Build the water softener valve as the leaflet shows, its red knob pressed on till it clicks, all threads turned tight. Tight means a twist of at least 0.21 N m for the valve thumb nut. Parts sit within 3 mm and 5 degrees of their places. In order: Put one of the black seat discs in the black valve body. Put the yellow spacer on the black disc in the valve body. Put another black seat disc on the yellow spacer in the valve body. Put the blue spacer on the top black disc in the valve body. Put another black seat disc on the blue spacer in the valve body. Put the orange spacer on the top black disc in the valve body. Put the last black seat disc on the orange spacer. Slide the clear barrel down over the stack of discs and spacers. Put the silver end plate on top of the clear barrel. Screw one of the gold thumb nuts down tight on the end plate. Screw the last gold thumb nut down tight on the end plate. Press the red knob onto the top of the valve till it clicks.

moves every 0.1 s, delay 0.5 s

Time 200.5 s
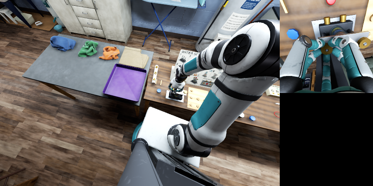C567 R573684337510599498526495404025t500480646i520494647m513517647r488517647l481495646e559535285

R501499498495450501500t500499501i502499501r499501501l498499501
R500499499495449501500t500498501l498499501
R500499499495449501500r499501501
R501499499495448502500
R501499498495448502500
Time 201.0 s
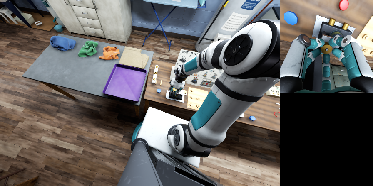C567 R573684337510599498576491436030t500478645i522493646m514519646r486519645l479494645e559535284

R501499499495448501500
R500499499494448501500l499500500
R500499499494448501500
R501499498495448502500
R501499498495448502500
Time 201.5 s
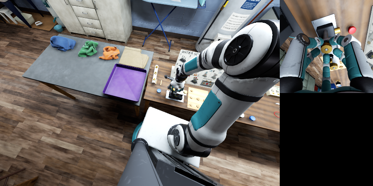C567 R573684337509600498596492528033t500476646i523493647m515520646r485520646l477493646e560535284

R501499499495447501500
R500500499495447501500
R500500499495448501500
R501499499494448501500
R501498498494448501500
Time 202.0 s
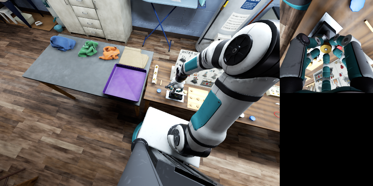C567 R573683337509600497530500595033t500476646i523493647m515520646r485520646l476493646e560535284

R500499499495448502500
R500499499495448502500
R501499499495448501500
R501499499495448501500
R500499498495448501500
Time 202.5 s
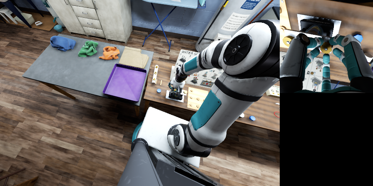C567 R573684337510599496437509577033t500476646i523493647m515520646r485520646l476493646e559535285

R500499498495448502500
R501499499494448502500
R501500499495448501500
R500501499495447501500
R500500498495451501500
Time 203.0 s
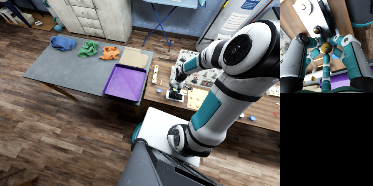C567 R573683337511599497401510489033t500476646i523493647m515520646r485520646l476493646e559535284

R501500499496458501500
R501500499497471501500
R501500499499487501500
hold
hold
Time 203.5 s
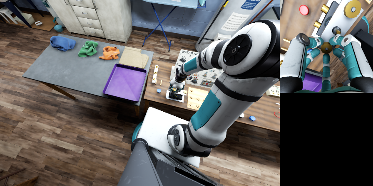C567 R573684337511599497454503411033t500476646i523493647m515520646r485520646l476493646e559535285

hold
R500500498t500502500i496501499m498498500r502497500l503500500
R500500498500501500500t500504500i495502499m498497500r503496500l504501500
R500500499500504500500t500504501i495502500
R501500499501509500500t500504500i498501500m498497500r503496500l504501500
